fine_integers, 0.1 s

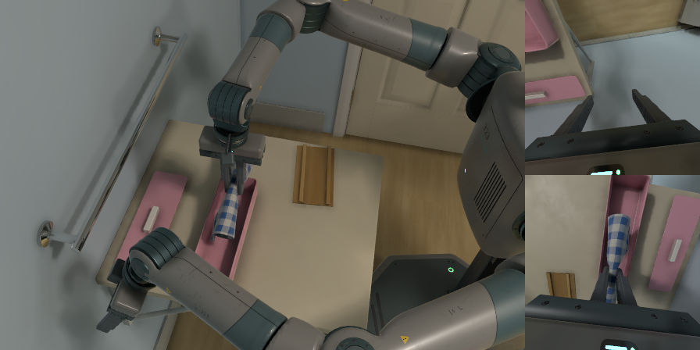R 639 -77 111, 0 0 -100, 97 -24 0, 17. L 873 188 94, 46 -12 -88, 24 97 0, 92. Base. Camera 616 648 1057, -3 -62 -78, -100 3 2
63877,-7668,11119,24693,19401,-69,1682,87317,18751,9353,3257,26340,-849,9201,0,0,0

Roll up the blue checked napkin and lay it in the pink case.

63868,-7668,11144,24689,19396,-77,1120,87328,18755,9349,3256,26337,-849,9201,1,-7,1
